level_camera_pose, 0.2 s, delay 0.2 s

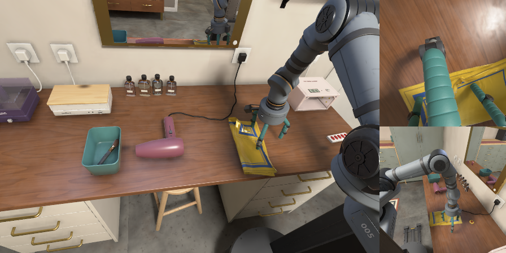R 390 636 534, 17 98 2, 46 -6 -89, 127. Base. Camera 645, 8 74 66, 99 -11 0
R597659384517598502546494411127 B500500500

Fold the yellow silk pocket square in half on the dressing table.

R597657384518598502546494411127
